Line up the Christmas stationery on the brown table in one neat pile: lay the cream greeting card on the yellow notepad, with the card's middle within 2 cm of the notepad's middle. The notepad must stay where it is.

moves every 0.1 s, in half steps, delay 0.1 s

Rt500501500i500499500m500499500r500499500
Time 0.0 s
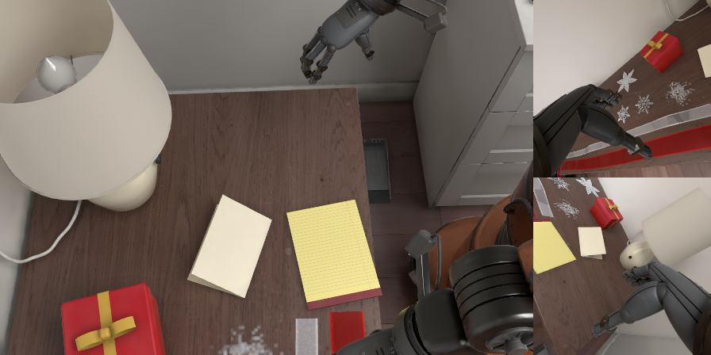C564 R517675384500600501408500462081t513490603i518589604m503590605r489590602e585570409 L515664271500600500592499539081t513510603i518411604m503411605r489410602e601575293

R496502499497504497500t500512501i500488501m500488500r500488500
R488508495493508496500t500511501i500486501
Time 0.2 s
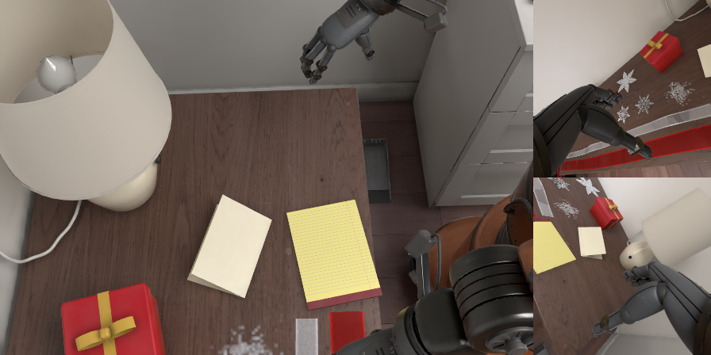C564 R517675384500600501408500462081t513491604i518588605m503589605r489589602e585570409 L515664271500600500592500539081t513510603i518411604m503411605r489410602e601575293

R480516492487516493500t500514500i500487500m500488500r500489500
R471520490483522489500t500512500i500489500m500488500r500489500
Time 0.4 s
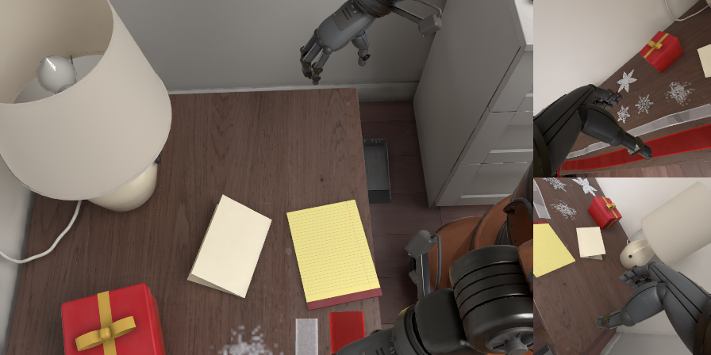C564 R516676383502600497406501466065t513500604i518577605m503579605r489579602e584571410 L515664271500600500592500539081t513510603i518411604m503411605r489410602e601575293

R468524487480524487500t500513500i500488500m500488500r500488500
R465524487478526488500t500513500i500488500m500488500r500488500
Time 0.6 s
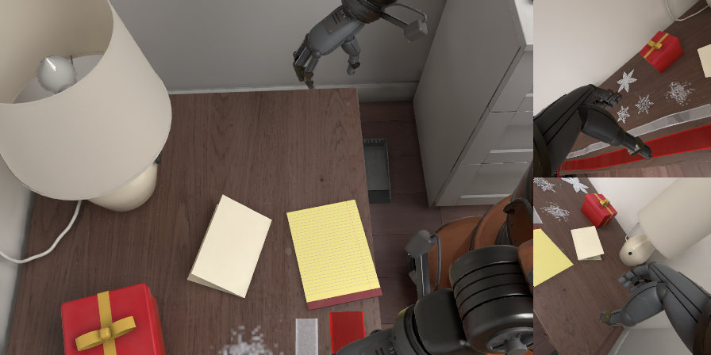C564 R513679382506599489403503474051t513507604i518570605m503572605r490573602e580573411 L515664271500600500592500539081t513510603i518411604m503411605r489410602e601575293

R467524486478526488500t500502500i500499500m500498500r500493500
R467524486478526488500t501510498i500495499m500498499r500494500
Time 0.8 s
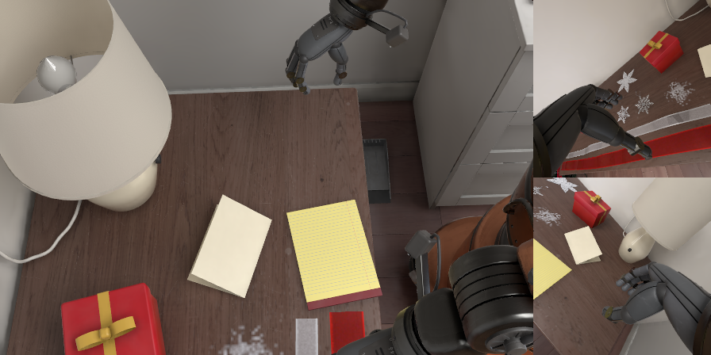C564 R509682380509598480402506483037t513515604i518563605m503565605r490565602e577577412 L515664271500600500592500539081t513510603i518411604m503411605r489410602e601575293

R467526486478526488500t500503500i500497500m500495500r500496500
R465526487478526488500m500495500
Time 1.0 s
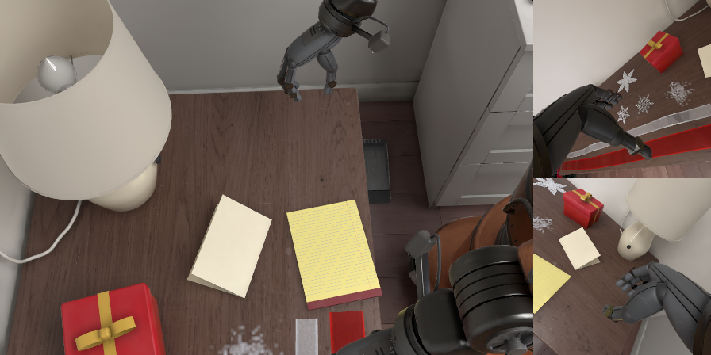C564 R505684378511595471401510492034t513518604i518562605m503565605r490563602e573581413 L515664271500600500592500539081t513510603i518411604m503411605r489410602e601575293

R467526489480526487500t500500501m500495500r500498500
R468526487480526487500t501510498i500494499m500498499
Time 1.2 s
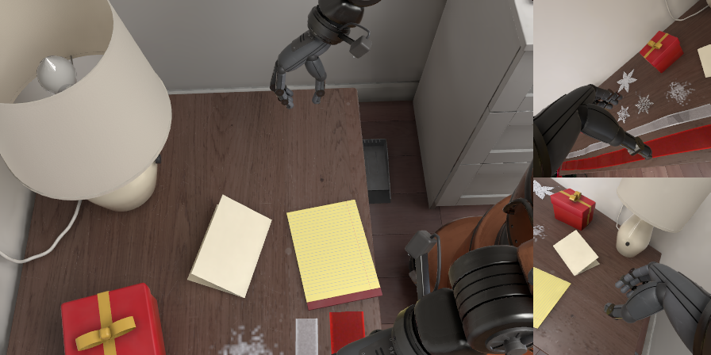C564 R502687377513592463401514501030t513518604i518560605m503561605r490561602e570585414 L515664271500600500592499539081t513510603i518411604m503411605r489410602e601575293

R467524486478526488500t502521494i500488497m500495498
R467524486478526488500t500499500i500501500m500500501
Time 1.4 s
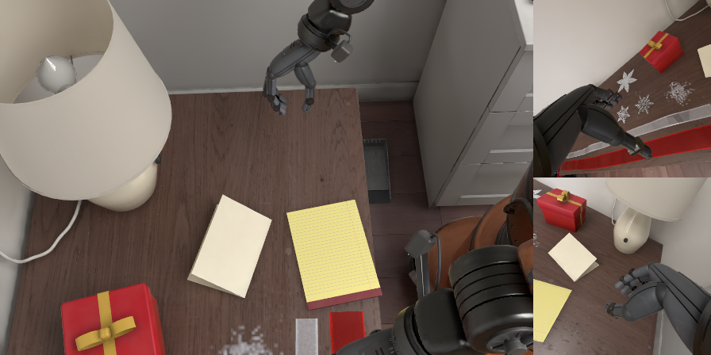C564 R498690375513588454402520509022t513523604i518557605m503560605r490560602e566589415 L515664271500600500592499539081t513510603i518411604m503411605r489410602e601575293

R468526487478526488500t499492502m500501501
R468526487478526488500
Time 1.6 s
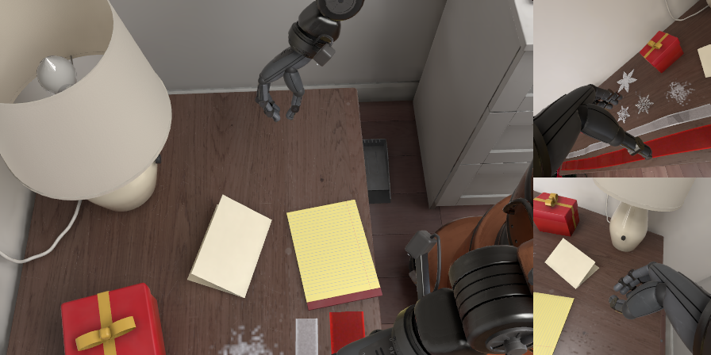C564 R494693373512583446405525517016t514528603i518555604m503559605r490560602e564594415 L515664271500600500592500539081t513510603i518411604m503411605r489410602e601575293

R468526487478526488500
R468526484478526488500
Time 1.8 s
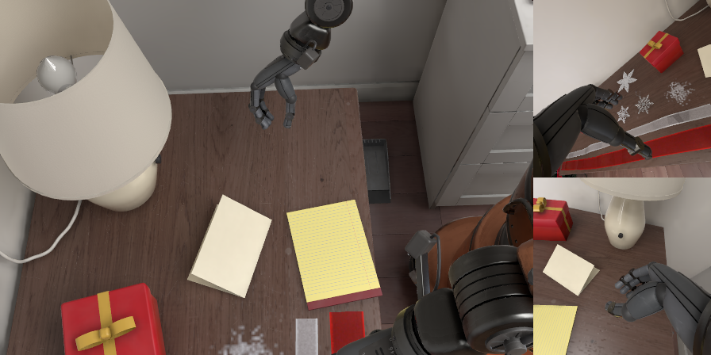C564 R491695371511578438408532524026t513520604i518559605m503560605r490560602e561598416 L515664271500600500592499539081t513510603i518411604m503411605r489410602e601575293

R470526486480526487500t500499500
R470528486480526487500
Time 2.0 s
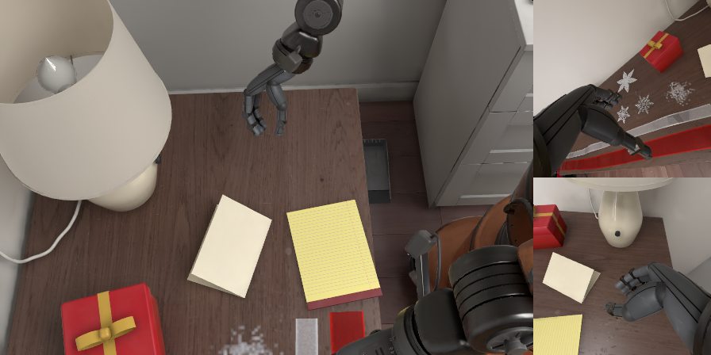C564 R487698369508572431412538530027t513520605i518560605m503560605r490560602e558603416 L515664271500600500592500539081t513510603i518411604m503411605r489410602e601575293

R470528486478526488500
R471528484478526488500
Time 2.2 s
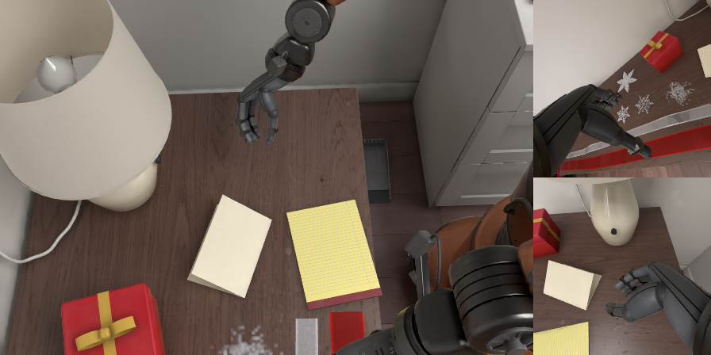C564 R484701368504566425418545535028t513519604i518560605m503560605r490560602e556608415 L515664271500600500592499539081t513510603i518411604m503411605r489410602e601575293

R474530484478526488500
R474532481478526488500
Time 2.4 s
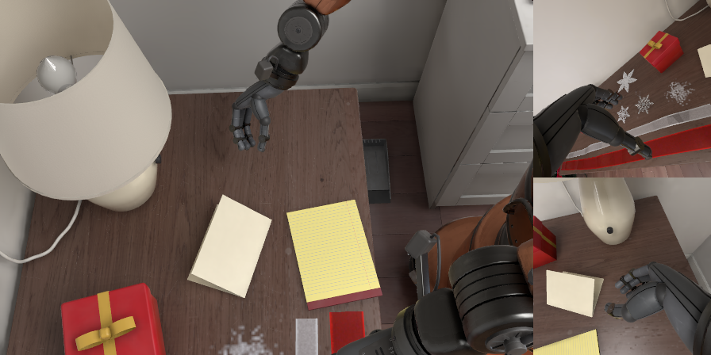C564 R480704366500559419424552538028t513519604i518560605m503560605r490560602e554612415 L515664271500600500592500539081t513510603i518411604m503411605r489410602e601575293

R475532483481526488500
R477532481480526487500
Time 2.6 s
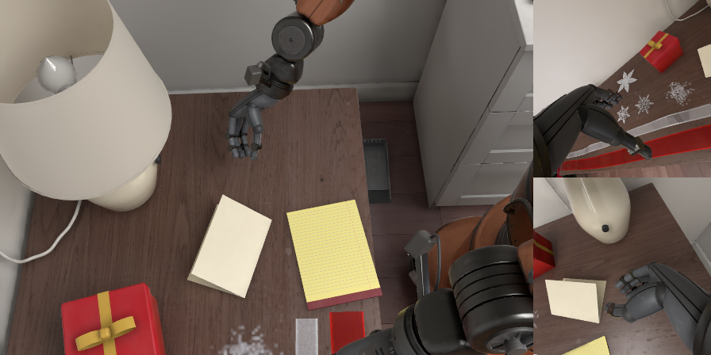C564 R477707364494552415430559541028t513519604i518560605m503560605r490560602e552618414 L515664271500600500592499539081t513510603i518411604m503411605r489410602e601575293

R479536481478526488500
R484540479478526488500
